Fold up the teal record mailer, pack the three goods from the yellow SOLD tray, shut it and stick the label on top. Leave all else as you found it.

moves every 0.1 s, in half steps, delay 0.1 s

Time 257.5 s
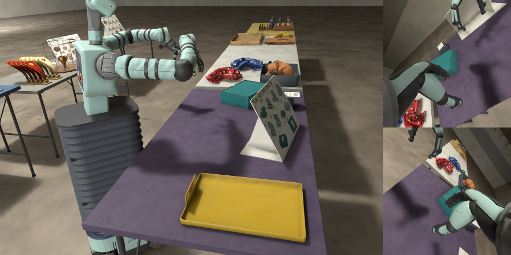C526 R504608652502600500549499587057t513505605i518574606m504575605e487579560 L480608702500600500401500516057t513496605i518426605m504426605e397569749

R500468500e490456502 L500468500e498470490
R500478500500500500500e490466502 L500480500500500500500e500478491
R500492500e496484500
hold
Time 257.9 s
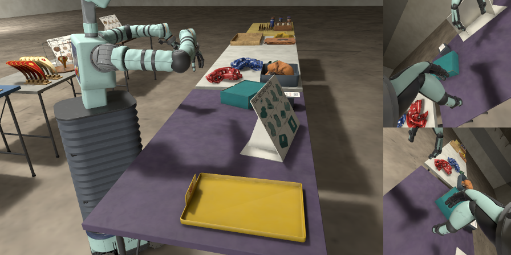C526 R504604653502600500549499587057t513505605i518574606m504575605e486572559 L480604702500600500401500516057t513496605i518426605m504426605e396564748

hold
R498494499500500500500 L500494500500500500500
R496494498
hold
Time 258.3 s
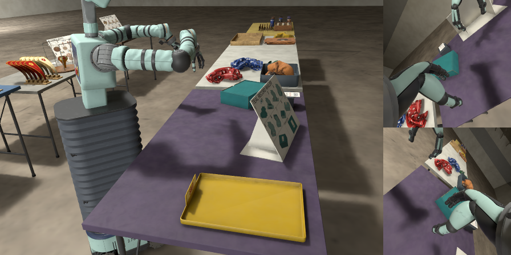C526 R504604653501600500549500587057t513505605i518574606m504575605e486572559 L480605702499600499401499516057t513496605i518426605m504426605e396565748

B498498501
B494495502
B489491504
B485487506
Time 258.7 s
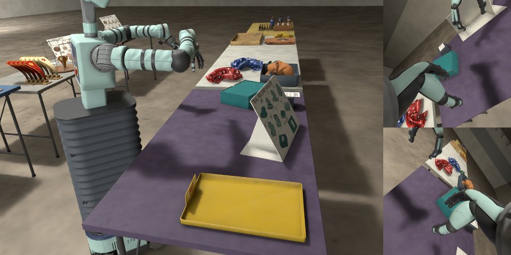C526 R503604652501600499548500588057t513505605i518574606m504575605e485572558 L479605701499600499401500515057t513496605i518426605m504426605e395564747

L495492491 B482484507
B478481509
B474477510
B471474512
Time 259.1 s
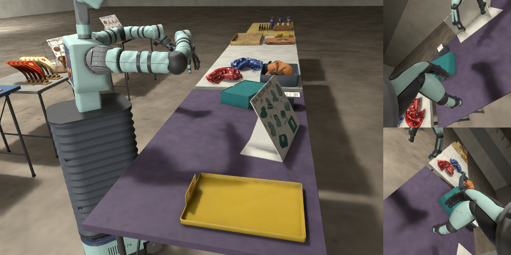C526 R498604644501600500546500589057t513505605i518574606m504575605e482571551 L472605693500600499401500513057t513496605i518426605m504426605e388564738

B468472513
B464468514
B461465516
B459463517
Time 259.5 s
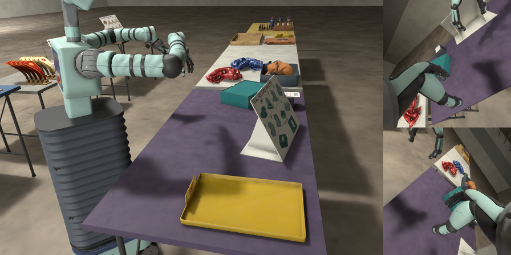C526 R488604629501600499542500591057t513505605i518574606m504575605e477571534 L460605676500600499400500508057t513496605i518426605m504426605e372564715

B456461517
B453459518
B451457520
B450455521
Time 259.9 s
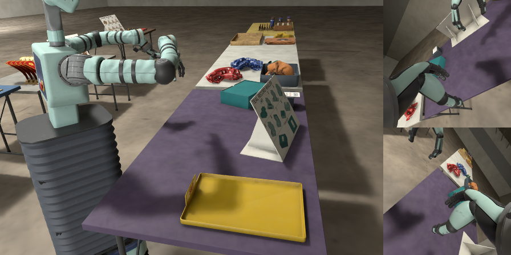C526 R477604610501600500537500593057t513505605i518574606m504575605e471572515 L446605656500600499400500502057t513496605i518426605m504426605e357564690

B449454521
B448453521
B446452521
B445451522
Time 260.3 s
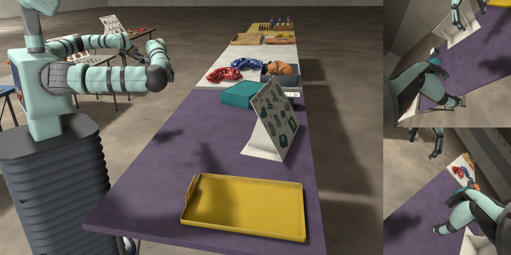C526 R466604588501600500531500595057t513505605i518574606m504575605e466572493 L432605632500600499400500496057t513496605i518426605m504426605e341564660

B446451522
B446451522
R501498498 B446452522
B446452522
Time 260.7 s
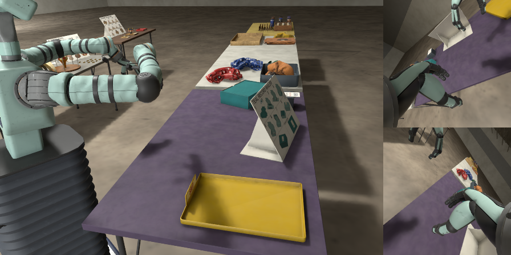C526 R457604567501600500525500597057t513505605i518574606m504575605e463572475 L421605609500600500401500490057t513496605i518426605m504426605e330564636

B447453521
B449454520
B451455520
B452457520
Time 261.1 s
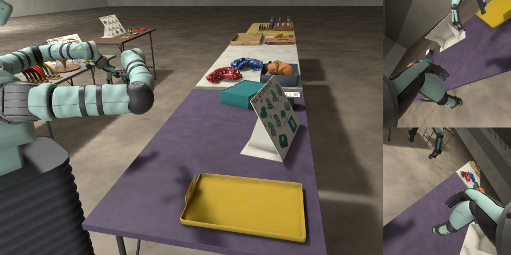C526 R447604541501600500518500598057t513505605i518574606m504575605e461572447 L409604580500600500401500483057t513496605i518426605m504426605e315564596

B453459519
B456461518
B459463516
B462465515
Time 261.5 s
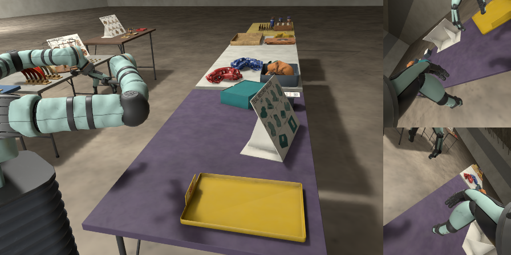C526 R442604523501600500513500599057t513505605i518574606m504575605e460572432 L402604560500600500402500478057t513496605i518426605m504426605e308564575

B464468514
B467472513
B471475512
B475477511
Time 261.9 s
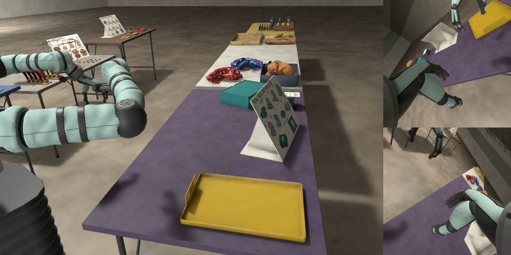C526 R439604507501600500509500600057t513505605i518574606m504575605e460572416 L397605542500600500403500474057t513496605i518426605m504426605e302564552

B478480509
B482484507
B486488505
B490492504
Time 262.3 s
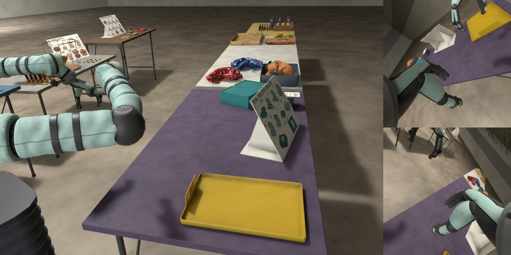C526 R437604497501600500506500600057t513505605i518574606m504575605e461572407 L394604531500600500404500471057t513496605i518426605m504426605e299564538

B494495503
B497497501
B499497501
B500494502
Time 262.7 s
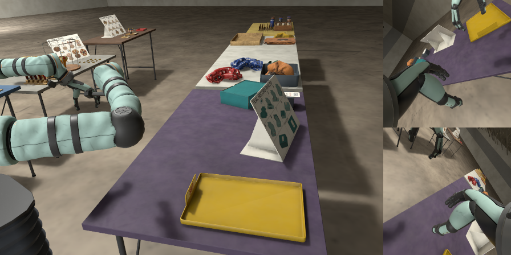C526 R437604495501600500505500600057t513505605i518574606m504575605e461572403 L393605529500600499404500471057t513496605i518426605m504426605e298564533

B500490504
B499486506
B499482507
B499477509
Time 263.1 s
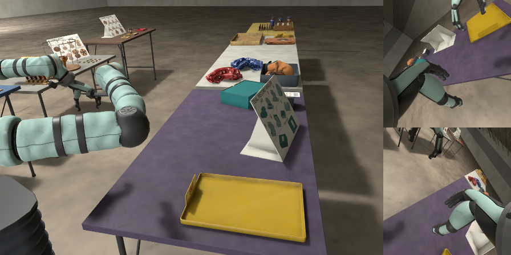C526 R439604493501600500504500600057t513505605i518574606m504575605e466572401 L395605526500600499405500469057t513496605i518426605m504426605e300564529

B499473511
B498470512
B498466513
B498462515
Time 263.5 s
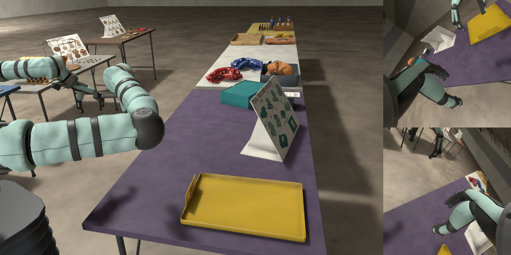C526 R445604489501600500501500600057t513505605i518574606m504575605e473572399 L400605521500600499406500466057t513496605i518426605m504426605e304564521

B498459517
B497455518
B497452519
B497449520
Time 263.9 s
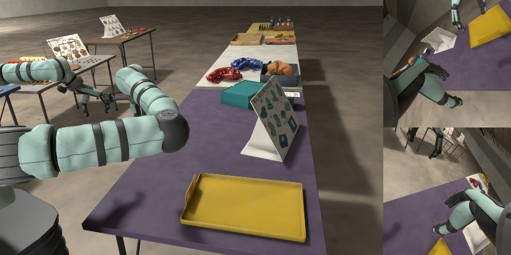C526 R457604481501600500494500600057t513505605i518574606m504575605e491572392 L410605510500600499408500461057t513496605i518426605m504426605e314564504

B497446521
B497443522
B497440524
B497438525
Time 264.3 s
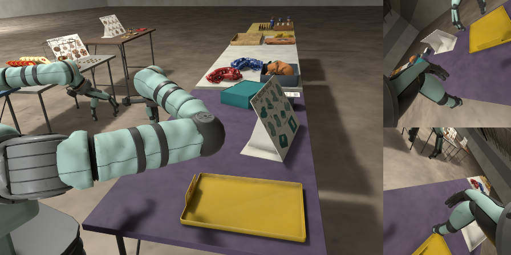C526 R470604473501600500488500599057t513505605i518574606m504575605e511572387 L422605499500600499411500454057t513496605i518426605m504426605e327564486

B497436525
B497434526
B497432527
B497430528
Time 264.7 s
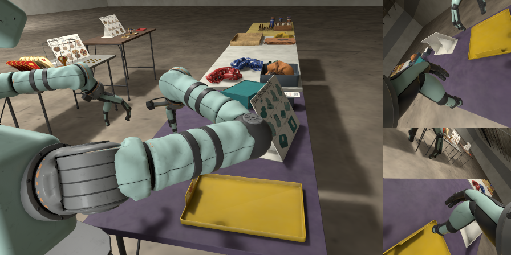C526 R485604466501600500481500598057t513505605i518574606m504575605e528572384 L435605488500600499414500448057t513496605i518426605m504426605e339564471

B497429528
B497428528
B497427529
B497427529
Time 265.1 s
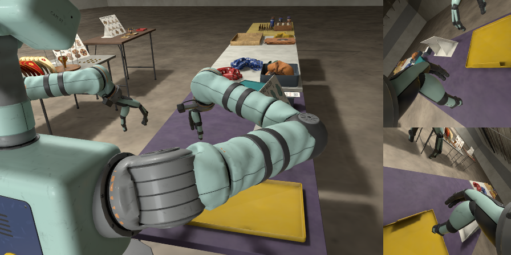C526 R504604459501600501472500596057t513505605i518574606m504575605e554572380 L452605476500600499419500441057t513496605i518426605m504426605e358564451

B497426529
B497425530
B496426530
B496426529
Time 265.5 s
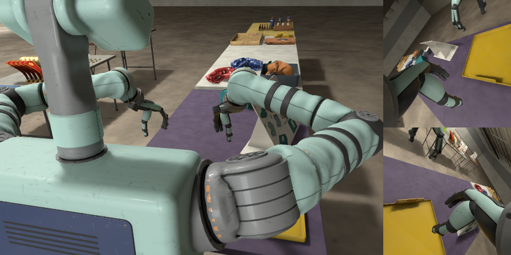C526 R527604452501600501462500593057t513505605i518574606m504575605e588572380 L473605465500600499426500433057t513496605i518426605m504426605e385564428

B497426529
B497426529
B497428529
B497429528
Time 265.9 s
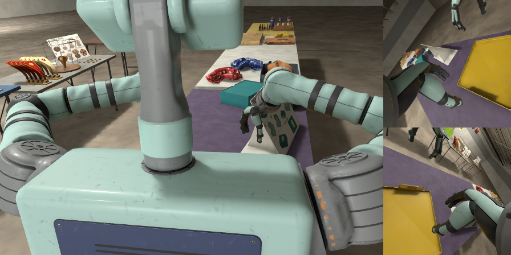C526 R544604449501600501455500589057t513505605i518574606m504575605e608572381 L490605457500600499431500427057t513496605i518426605m504426605e402564415

B497430528
B497431527
B497434526
B497436525
